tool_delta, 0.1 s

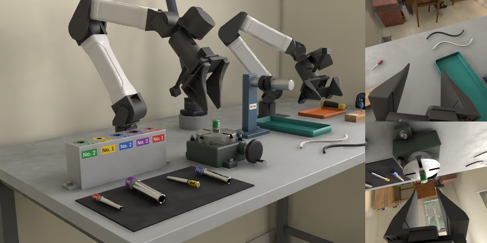R 67 181 1084, 52 72 -46, 70 -4 72, 45. L 477 208 1430, 24 63 -74, -97 12 -21, 75. Camera 316, 0 20 98, 100 2 0

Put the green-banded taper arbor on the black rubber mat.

R499500504500499500493
